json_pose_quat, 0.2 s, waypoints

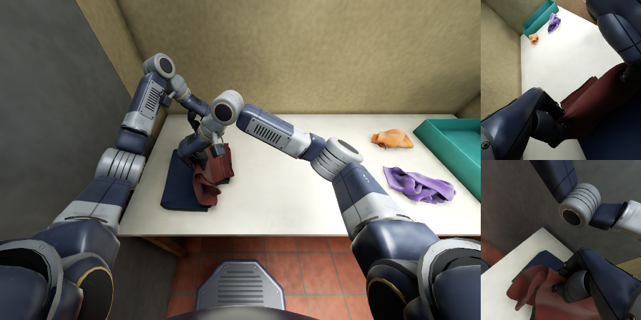R 417 141 188, -1 0 -100, -8 100 0, 4, tips 15 30 125, 21 49 125, 3 50 127, -13 49 122, -28 49 109. L 602 156 188, -1 16 -99, -8 98 16, 3, tips 17 -31 124, 21 -49 125, 3 -49 126, -13 -48 122, -28 -49 109. Base. Head 0 52. Camera 110 1 619, 62 0 -79, 0 -100 0
{"right": {"position": [0.417, 0.141, 0.188], "rotation": [0.003, 0.042, -0.999, 0.000], "gripper": 0.004, "thumb": [0.015, 0.030, 0.125], "index": [0.021, 0.049, 0.125], "middle": [0.003, 0.050, 0.127], "ring": [-0.013, 0.049, 0.122], "little": [-0.028, 0.049, 0.109]}, "left": {"position": [0.602, 0.156, 0.188], "rotation": [0.001, 0.041, -0.996, -0.082], "gripper": 0.003, "thumb": [0.017, -0.031, 0.124], "index": [0.021, -0.049, 0.125], "middle": [0.003, -0.049, 0.126], "ring": [-0.013, -0.048, 0.122], "little": [-0.028, -0.049, 0.109]}, "base": [0.000, 0.000, 0.000], "head": [-0.001, 0.902]}

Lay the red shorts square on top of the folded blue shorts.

{"right": {"position": [0.417, 0.148, 0.180], "rotation": [-0.001, 0.046, -0.999, 0.003], "gripper": 0.000, "thumb": [0.020, 0.074, 0.104], "index": [0.018, 0.026, 0.113], "middle": [0.005, 0.035, 0.119], "ring": [-0.013, 0.047, 0.122]}, "left": {"position": [0.602, 0.163, 0.181], "rotation": [0.004, 0.041, -0.996, -0.084], "gripper": 0.001, "thumb": [0.020, -0.072, 0.104], "index": [0.018, -0.027, 0.114], "middle": [0.005, -0.035, 0.119], "ring": [-0.012, -0.047, 0.122], "little": [-0.027, -0.049, 0.109]}, "head": [-0.010, 0.906]}
